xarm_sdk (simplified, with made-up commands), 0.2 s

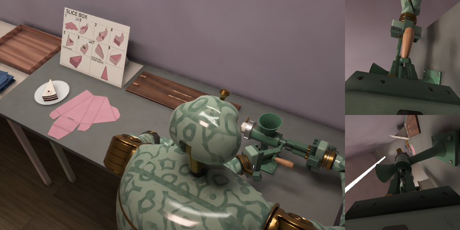R 512 -84 1012, -3 100 0, -17 0 -99, 15. L 444 -60 1025, 82 -54 -16, -19 1 -98, 16. Base. Camera -385 -302 2119, 54 44 -72, 55 -83 -9
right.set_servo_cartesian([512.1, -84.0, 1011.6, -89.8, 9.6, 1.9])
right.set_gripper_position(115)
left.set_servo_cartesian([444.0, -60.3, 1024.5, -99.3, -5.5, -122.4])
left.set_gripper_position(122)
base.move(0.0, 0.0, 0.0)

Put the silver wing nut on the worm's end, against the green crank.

right.set_servo_cartesian([514.3, -91.4, 1010.6, -89.8, 12.0, 1.7])
right.set_gripper_position(0)
left.set_servo_cartesian([443.8, -58.6, 1024.8, -99.3, -5.5, -121.9])
left.set_gripper_position(0)
